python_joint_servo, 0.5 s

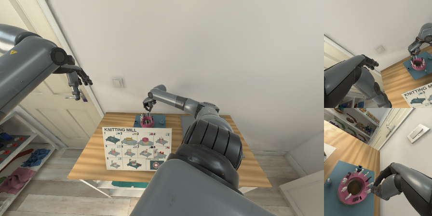R joints 2 63 -4 82 72 -51 -17, 529 -568 982, -5 -3 -100, 99 15 -5, 0, tips 25 38 123, 24 54 122, 6 44 75, -13 41 67. L joints 95 8 -53 64 68 -74 23, 604 -233 1330, 0 1 -100, -65 76 0, 96, tips 17 13 122, 29 -106 123, 6 -107 125, -18 -107 121. Torso joints 825. Base. Head -58 42. Camera 94 -71 1587, 39 -63 -67, -85 -53 0
right.servo_j([0.040, 1.097, -0.073, 1.426, 1.250, -0.898, -0.295])
right.gripper.move(0.000)
right.move_thumb(0.025, 0.038, 0.123)
right.move_index(0.024, 0.054, 0.122)
right.move_middle(0.006, 0.044, 0.075)
right.move_ring(-0.013, 0.041, 0.067)
left.servo_j([1.650, 0.135, -0.917, 1.112, 1.181, -1.298, 0.401])
left.gripper.move(0.096)
left.move_thumb(0.017, 0.013, 0.122)
left.move_index(0.029, -0.106, 0.123)
left.move_middle(0.006, -0.107, 0.125)
left.move_ring(-0.018, -0.107, 0.121)
torso.move(0.825)
base.move(0.000, 0.000, 0.000)
head.move(-1.013, 0.735)

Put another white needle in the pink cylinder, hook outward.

right.servo_j([0.045, 1.085, -0.082, 1.410, 1.246, -0.887, -0.305])
right.move_thumb(0.025, 0.043, 0.122)
right.move_index(0.024, 0.050, 0.121)
right.move_ring(-0.013, 0.040, 0.066)
